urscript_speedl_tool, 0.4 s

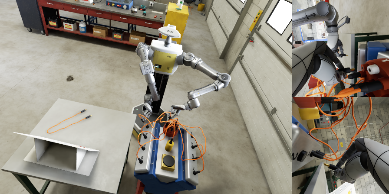R 133 1107 950, -52 48 -71, 46 -54 -70, 0, tips 17 39 133, 19 59 135, 7 48 68, -11 47 60. L 360 1052 953, -47 59 -65, 84 6 -54, 0, tips 17 -40 134, 18 -63 135, 7 -49 67, -11 -46 60. Base. Camera 1200, 10 66 74, 99 -14 0

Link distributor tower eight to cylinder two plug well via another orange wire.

speedl(in_tool([0.009, -0.001, 0.001, 0.00, 0.00, 0.00]), a=5) # right
rq_move(255) # right
set_thumb([0.003, 0.000, 0.000]) # right
set_index([0.000, 0.000, 0.000]) # right
set_middle([0.000, 0.000, 0.000]) # right
set_ring([0.000, 0.000, 0.000]) # right
speedl(in_tool([0.000, 0.001, 0.000, 0.00, 0.00, 0.00]), a=5) # left
rq_move(255) # left
set_thumb([0.000, 0.000, 0.000]) # left
set_index([0.000, 0.000, 0.000]) # left
set_middle([0.000, 0.000, 0.000]) # left
set_ring([0.000, 0.000, 0.000]) # left
set_base([0.000, 0.000, 0.000])
